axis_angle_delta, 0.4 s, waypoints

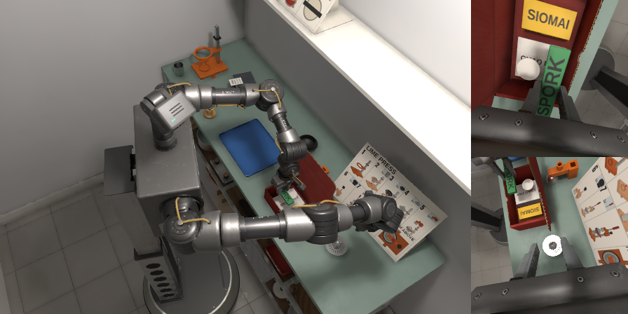R 681 -185 260, -15 47 -87, 95 31 0, 39. L 484 57 127, -1 0 -100, -95 -32 0, 30. Base. Camera 129 -714 1531, 11 57 -81, 98 -19 0

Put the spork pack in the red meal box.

right position: 0.0 0.0 0.0
left position: 1.7 -4.5 -4.3; rotation: -0.30 -0.93 -0.19 0.4; gripper: 2.4
base: 0.0 0.0 0.0
